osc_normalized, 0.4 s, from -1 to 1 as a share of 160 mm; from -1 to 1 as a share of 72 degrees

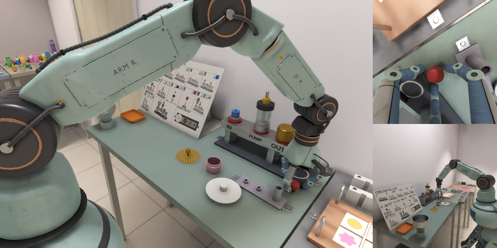R 400 -455 28, 1 0 -100, -12 99 0, 49, tips 0 -33 147, 28 16 147, -28 16 147. Base. Camera -219 -379 519, 81 35 -48, 40 -92 0

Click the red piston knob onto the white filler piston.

[0.000, 0.000, 0.000, 0.000, 0.000, 0.000, 0.51, 0.000, 0.051, 0.000, -0.040, -0.020, 0.000, 0.047, -0.027, 0.001, 0.000, 0.000, 0.000]
